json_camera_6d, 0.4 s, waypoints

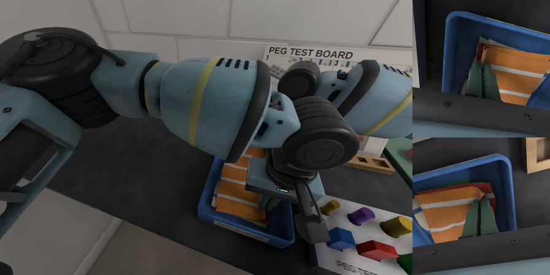R 193 32 444, -1 72 69, 95 22 -22, 2. L 132 148 318, 1 74 67, -95 -19 23, 2. Base. Head 6 43. Camera 363, 0 -73 -68
{"right": {"position": [0.193, 0.032, 0.444], "rotation": [0.313, -0.654, 0.689, 0.950, 0.224, -0.219], "gripper": 0.002}, "left": {"position": [0.132, 0.148, 0.318], "rotation": [-0.297, 0.646, -0.703, -0.955, -0.193, 0.226], "gripper": 0.002}, "base": [0.000, 0.000, 0.000], "head": [0.098, 0.751]}

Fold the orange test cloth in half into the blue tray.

{"right": {"position": [0.193, 0.032, 0.444], "rotation": [0.321, -0.652, 0.687, 0.947, 0.229, -0.225], "gripper": 0.026}, "left": {"position": [0.132, 0.148, 0.318], "rotation": [-0.302, 0.645, -0.702, -0.953, -0.197, 0.230], "gripper": 0.026}, "base": [0.000, 0.000, 0.000], "head": [0.098, 0.754]}
